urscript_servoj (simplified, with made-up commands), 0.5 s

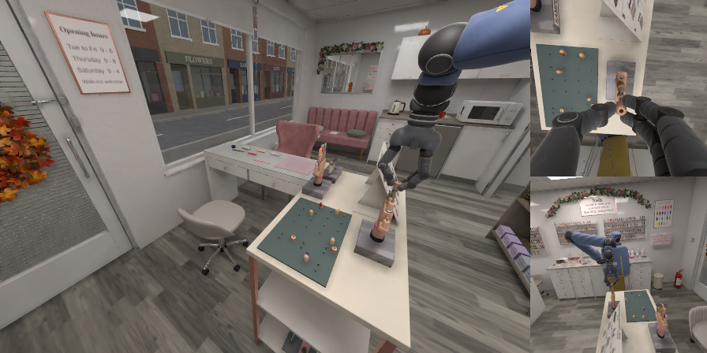R joints 140 30 -127 102 -73 39 -103, 744 -202 1133, 0 0 -100, -24 -97 0, 6, tips 0 -14 177, 15 14 178, -15 13 178. Torso joints 568. Camera 142 26 1412, 83 30 -47, 34 -94 0
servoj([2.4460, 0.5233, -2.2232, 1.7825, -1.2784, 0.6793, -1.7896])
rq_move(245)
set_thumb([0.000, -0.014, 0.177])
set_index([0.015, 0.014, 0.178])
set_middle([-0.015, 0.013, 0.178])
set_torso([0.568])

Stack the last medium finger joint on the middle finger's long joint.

servoj([2.4269, 0.5307, -2.2337, 1.8060, -1.2464, 0.6498, -1.7641])
rq_move(255)
set_thumb([0.000, -0.011, 0.175])
set_index([0.015, 0.012, 0.178])
set_middle([-0.015, 0.010, 0.177])
